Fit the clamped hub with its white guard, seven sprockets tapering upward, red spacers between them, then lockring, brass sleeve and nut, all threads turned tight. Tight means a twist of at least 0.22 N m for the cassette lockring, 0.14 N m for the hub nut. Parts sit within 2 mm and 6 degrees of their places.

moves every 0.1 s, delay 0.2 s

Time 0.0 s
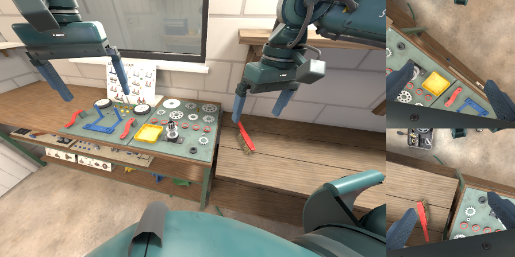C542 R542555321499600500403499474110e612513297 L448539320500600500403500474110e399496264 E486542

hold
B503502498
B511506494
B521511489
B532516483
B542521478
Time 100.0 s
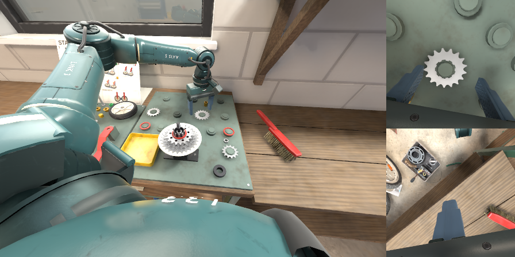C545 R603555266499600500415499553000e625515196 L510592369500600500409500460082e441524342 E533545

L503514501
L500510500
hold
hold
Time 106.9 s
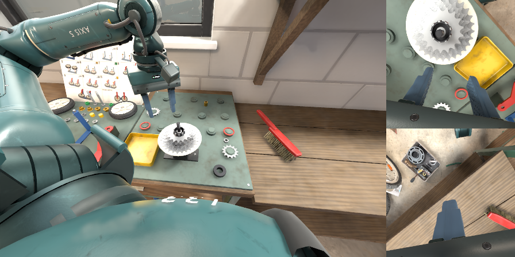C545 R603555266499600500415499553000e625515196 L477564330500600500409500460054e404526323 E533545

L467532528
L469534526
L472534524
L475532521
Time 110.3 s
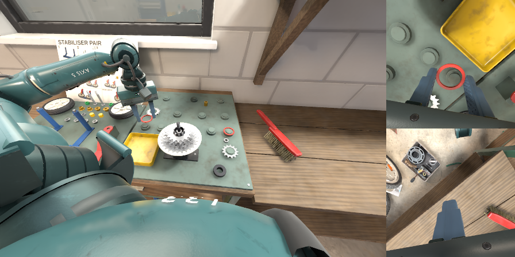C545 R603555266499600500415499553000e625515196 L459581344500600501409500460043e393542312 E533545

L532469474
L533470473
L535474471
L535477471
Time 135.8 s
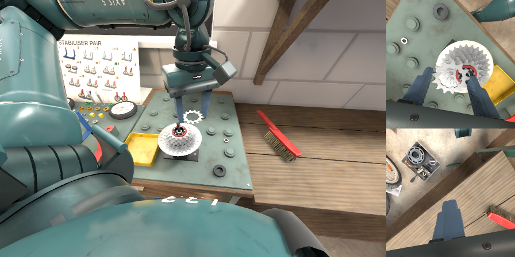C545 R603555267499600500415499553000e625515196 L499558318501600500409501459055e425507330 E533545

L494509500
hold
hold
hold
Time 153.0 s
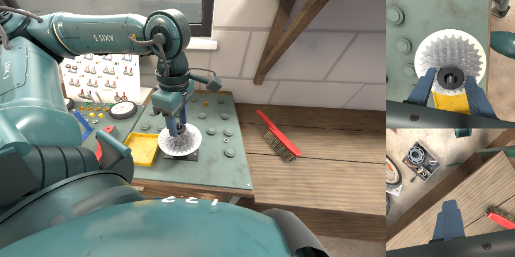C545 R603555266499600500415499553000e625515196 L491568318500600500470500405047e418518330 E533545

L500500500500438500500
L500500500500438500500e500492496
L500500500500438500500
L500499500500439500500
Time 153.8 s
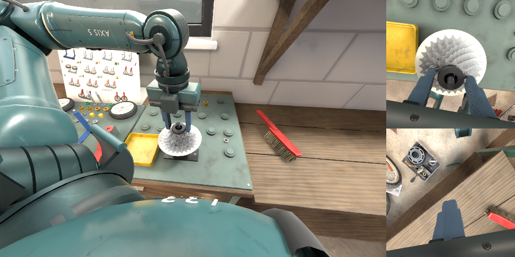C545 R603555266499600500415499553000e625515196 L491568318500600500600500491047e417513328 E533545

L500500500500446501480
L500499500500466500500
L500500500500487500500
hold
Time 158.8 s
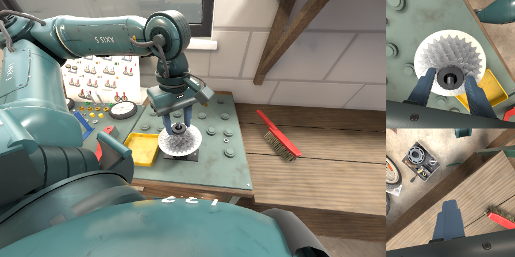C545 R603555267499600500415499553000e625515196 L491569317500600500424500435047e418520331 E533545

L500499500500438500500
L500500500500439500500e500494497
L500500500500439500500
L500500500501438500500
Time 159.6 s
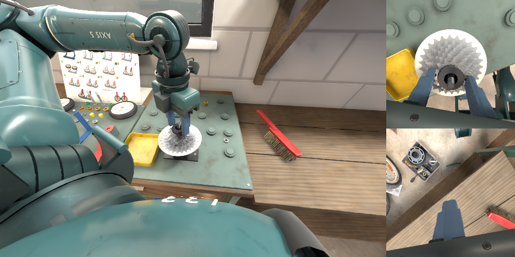C545 R603555266499600500415499553000e625515196 L491568318500600500580500440047e417515329 E533545

L500500500500439500500
L500500499500439500500
L500500500500441500500e501493496
L500500500500447500480
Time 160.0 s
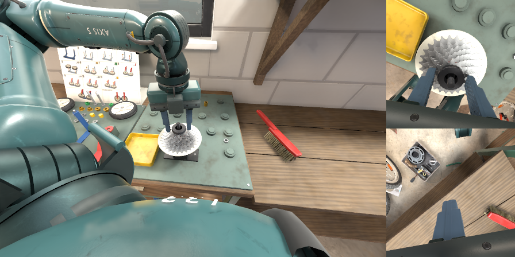C545 R603555267499600500415499553000e625515196 L491568318500600500593500536047e416511327 E533545

L500500500500466500500
hold
L500500500500498501500
hold
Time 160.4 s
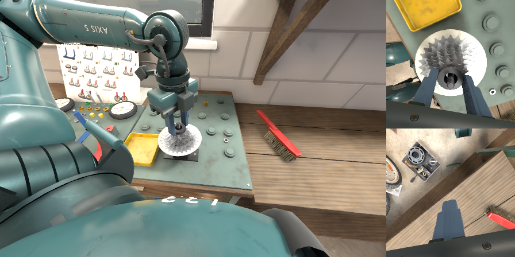C545 R603555266499600500415499553000e625515196 L491568318501600500564500577039e416510326 E533545

hold
L500500500500525500500
L499500500500550500500e499506502
L499500500499561500500
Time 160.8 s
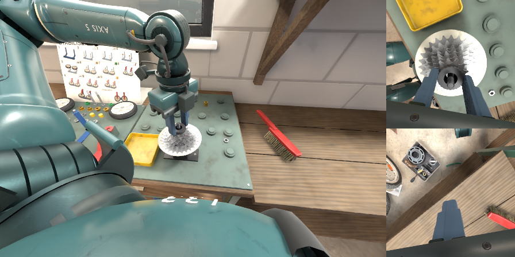C545 R603555266499600500415499553000e625515196 L492568318500600500566500575038e417509326 E533545

L499500500500562500500
L499500500500562500500e500506503
L500500500500562500500
L500500500500562500500
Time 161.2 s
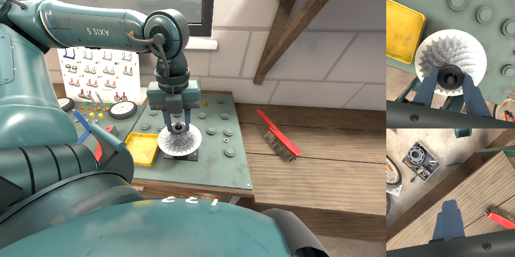C545 R603555266499600500415499553000e625515196 L491568318500600500600500497038e417512327 E533545

L500500500500561500500
L499500500500561500500e501505502
L499500500500562500500
L500500500500562501500
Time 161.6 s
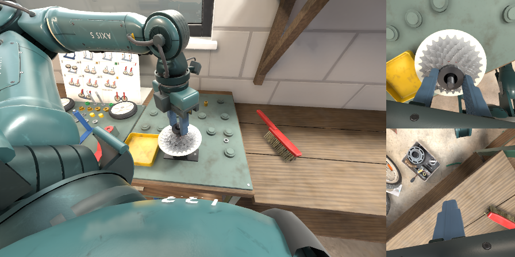C545 R603555266499600500415499553000e625515196 L492568318500600500561500421038e417516329 E533545

L500500500500562501500e502504503
L500500500500562500500
L500500500500562500500
L499500500500562500500e500506502
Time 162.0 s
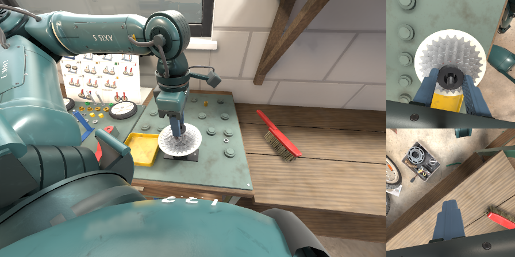C545 R603555266499600500415499553000e625515196 L491568318500600500476500403038e417518330 E533545

L499500500500562500500
L499500500500562500500
L499500500500562500500e501504501
L499500500500562501500
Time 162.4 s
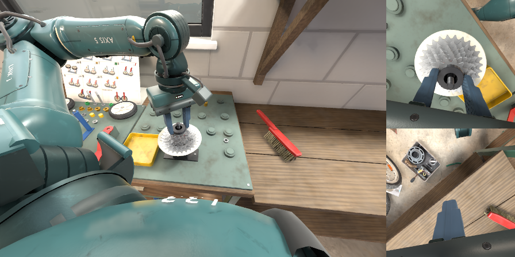C545 R603555266499600500415499553000e625515196 L491568318500600500409500459038e417520331 E533545

L499500500500562501500
L499500500500561501500e501504502
L499500500500561501500
L499500500500560501500
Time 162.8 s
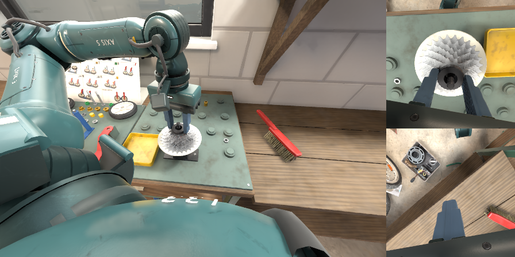C545 R603555266499600500415499553000e625515196 L492568318501600500411500546038e418523332 E533545

L499500500500554501510e501503502
L499500500500534501509
hold
L500500500500502500500
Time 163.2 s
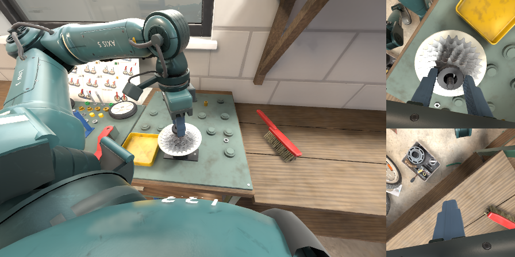C545 R603555267499600500415499553000e625515196 L491568318500600500474500596047e418524333 E533545

hold
L500500500500500500500
hold
hold
L500500500500475500500
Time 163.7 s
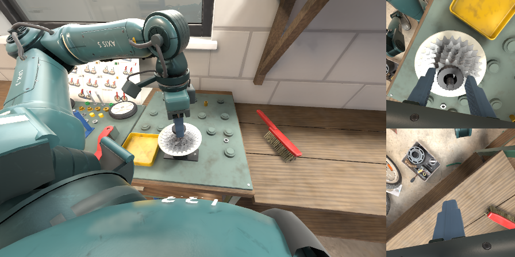C545 R603555266499600500415499553000e625515196 L491568318500600500476500597047e418524333 E533545

L500500500500450500500
L500500500500439500500e499494498
L500500500500439500500
L500500499500439500500
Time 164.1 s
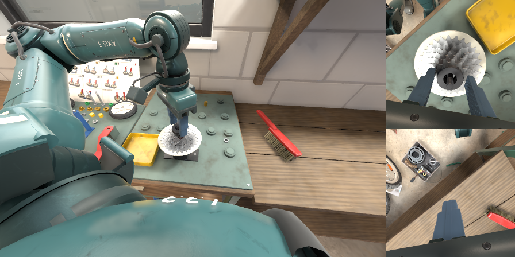C545 R603555266499600500415499553000e625515196 L491568318500600500435500576047e418524333 E533545

L500500500500438500500e499494497
L500500500501438500500
L500500500501438500500
L500500500500438499500e498493496
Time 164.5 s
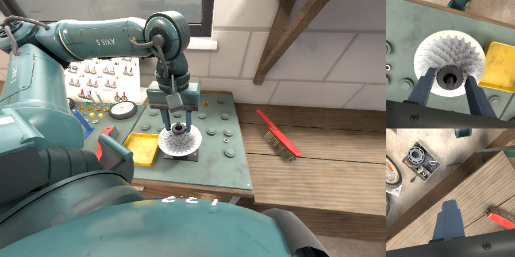C545 R603555266499600500415499553000e625515196 L491568318500600500400500497047e418522332 E533545

L500500500500438499500
L500500500500439500500
L500500500500439500500
L501500500500438500500e499493497
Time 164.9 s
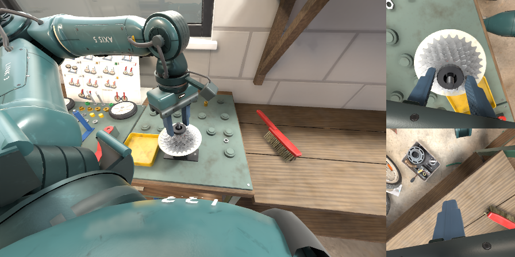C545 R603555267499600500415499553000e625515196 L491569318500600500440500420047e417519331 E533545

L500500499500438500500
L500499500501438500500
L500500500501438500500e499493497
L500500500500439500500
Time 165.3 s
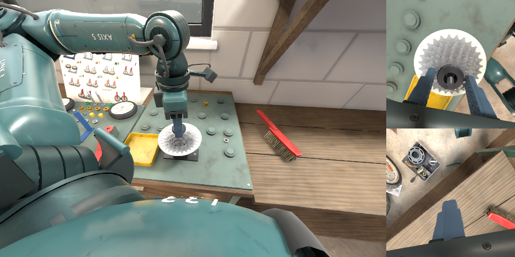C545 R603555266499600500415499553000e625515196 L491568317500600500525500403047e417517330 E533545

L500500500500439500500
L500500500500438500500e499492496
L500500500500438500500
L500500500500438500500
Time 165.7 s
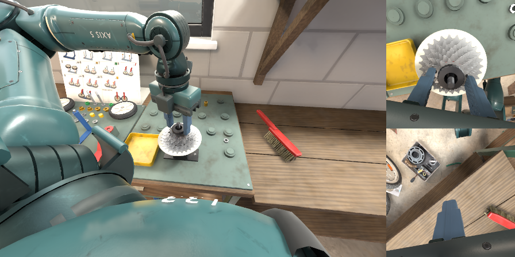C545 R603555266499600500415499553000e625515196 L491569318500600500595500470047e417514328 E533545

L500500500500439500500e500492496
L500500500501441500500
L500500500501446500480
L500500500500466500500
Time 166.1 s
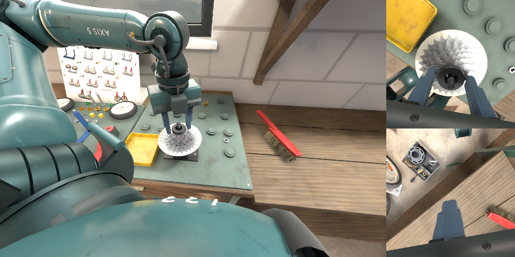C545 R603555266499600500415499553000e625515196 L491569318500600500589500545047e417512327 E533545

L500500500499487500500
hold
L500500500500500500500
hold
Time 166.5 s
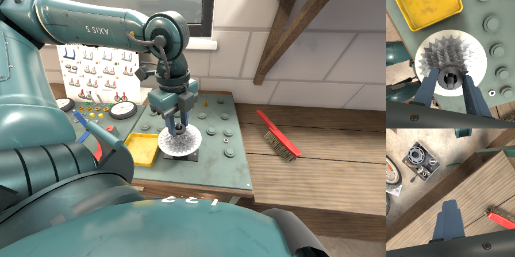C545 R603555266499600500415499553000e625515196 L491569318500600500564500577038e417510326 E533545

hold
L499500499500525500500e500500499
L499500499500550500500
L499500499500561500500
L499500500500562500500
L499500500500562500500e501507503
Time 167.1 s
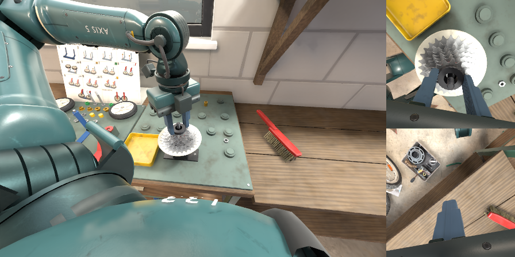C545 R603555266499600500415499553000e625515196 L491569318500600500586500551038e416510326 E533545

L499500500500562500500
L499500500500562500500
L499500500500562501500e501505503
L499500500500562501500
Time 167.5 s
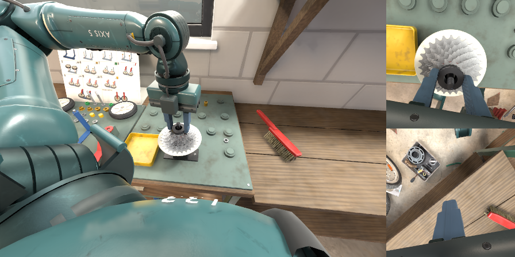C545 R603555266499600500415499553000e625515196 L491569318500600500594500465038e417514328 E533545

L499500500500562500500
L499500500500562500500e501506503
L499500500500562500500
L499500500500562501500
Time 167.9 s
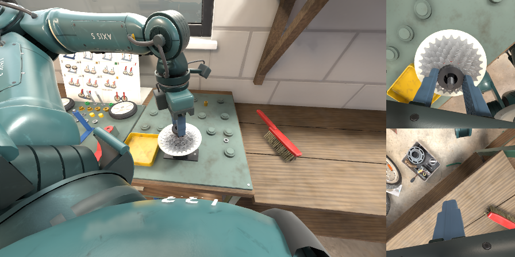C545 R603555266499600500415499553000e625514196 L491568318500600500520500402038e417517330 E533545

L499500500500562501500e501504502
L499500500500562500500
L499500500500562500500
L499500500500562501500e501505503
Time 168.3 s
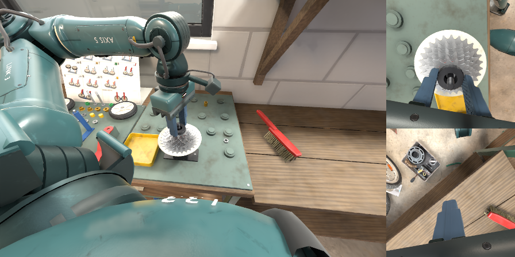C545 R603555266499600500415499553000e625515196 L491569318500600500445500417038e417519331 E533545

L499500500500562501500
L499500500500562501500
L499500500500562501500e501503502
L499500500500562501500
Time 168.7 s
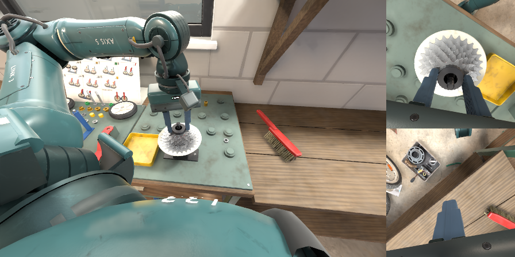C545 R603555267499600500415499553000e625515196 L491569318500600500400500491038e418522332 E533545

L499500500500561501500
L499500500500560501500e502504502
L499500500500555501510
L499500500500534501509
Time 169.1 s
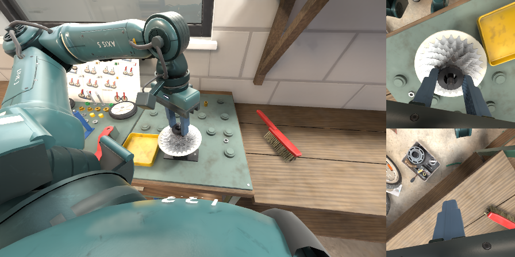C545 R603555267499600500415499553000e625515196 L492569318501600500431500572038e418524333 E533545

L499500500500513501500
hold
hold
hold
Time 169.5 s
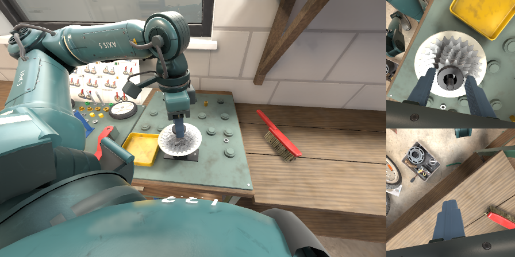C545 R603555266499600500415499553000e625515196 L491569318500600500476500597047e419525333 E533545

L500500500500475500500
L500500500500450499500e498493496
L500500500501439499500
L500500500501438500500
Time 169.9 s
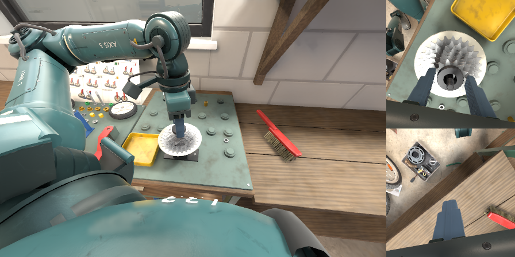C545 R603555266499600500415499553000e625515196 L491569318500600500454500589047e418524333 E533545

L500500500500438500500
L501500500500438500500e499494498
L500500500500438500500
L500500500500439500500
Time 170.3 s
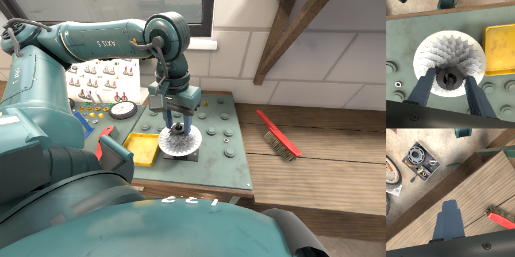C545 R603555266499600500415499553000e625515196 L491569318500600500402500520047e418522332 E533545

L500500500500439499500e498493496
L500500500500438499500
L500499499500438500500
L500500500500438500500
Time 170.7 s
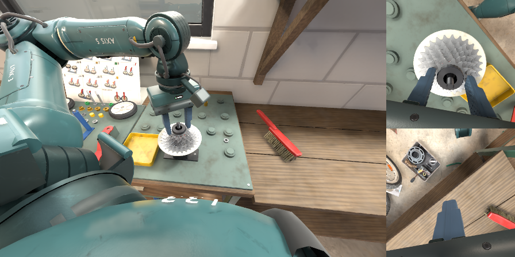C545 R603555266499600500415499553000e625515196 L491569318500600500417500445047e418520331 E533545

L500500500501438500500e500493497
L500500500501439500500
L500500500500439500500
L500500500500438500500e499493497
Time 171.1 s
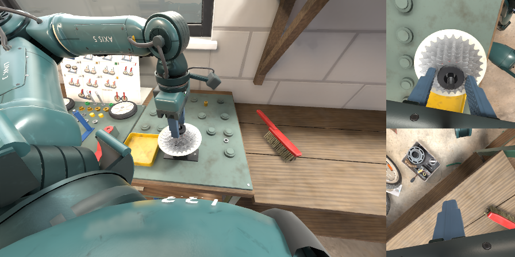C545 R603555266499600500415499553000e625515196 L491569318500600500492500400047e417518330 E533545

L500500500500438500500
L500499500500439500500
L500500500500438500500e499492496
L500500500500438500500
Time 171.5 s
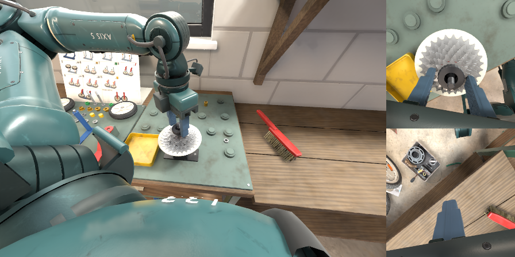C545 R603555267499600500415499553000e625515196 L491569318500600500573500431047e417515329 E533545

L500500499501438500500
L500500500500439500500e500492495
L501500500500441500500
L500500500500446500480
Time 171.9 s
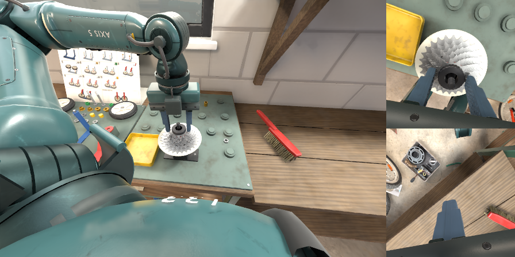C545 R603555267499600500415499553000e625515196 L491569317500600500599500514047e417513328 E533545

L500500500500466500500
L500500500500487500500
hold
hold
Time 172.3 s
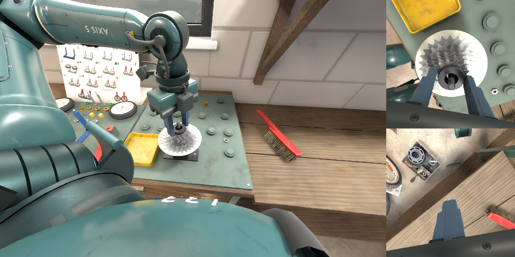C545 R603555266499600500415499553000e625515196 L491569318500600500565500576040e416510326 E533545

hold
L499500500500525500500
L499500500500550500500e500506503
L499500500500561500500
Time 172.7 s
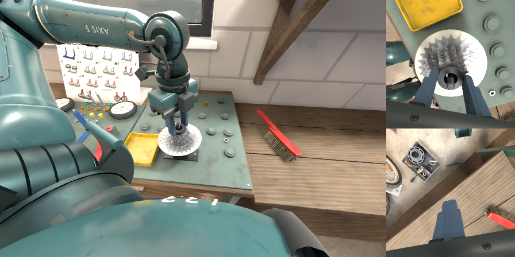C545 R603555266499600500415499553000e625515196 L491569318500600500566500575038e417510326 E533545

L499500500500562500500
L499500500500562500500e501507503
L499500500500562500500
L499500500500562500500
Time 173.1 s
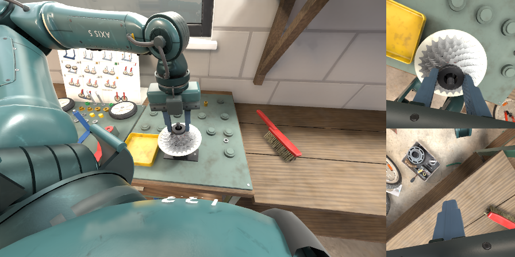C545 R603555266499600500415499553000e625515196 L491569318500600500599500486038e417514328 E533545

L499500500500562501500e501505503
L499500500500562501500
L499500500500562500500
L499500500500561500500e500505502
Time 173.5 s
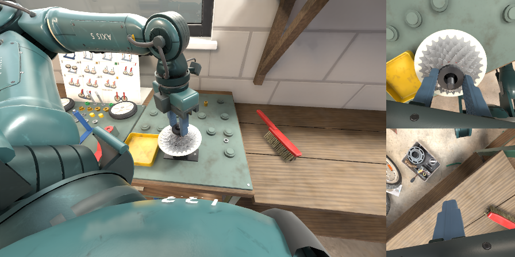C545 R603555266499600500415499553000e625515196 L491569318500600500560500420038e417516329 E533545

L499500500500561500500
L499500499500562501500
L499500499500562501500e502505503
L499500499500562501500
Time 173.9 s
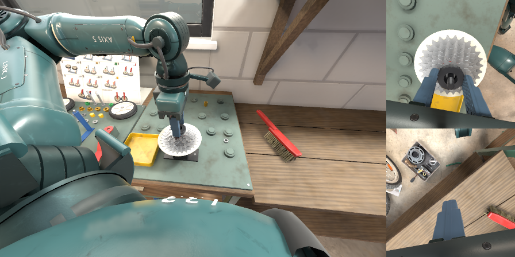C545 R603555267499600500415499553000e625515196 L491569318500600500476500403038e417518330 E533545

L499500499499560500500
L499500499499552500500e499503500
L499500499499542501500
L499500499500533501500
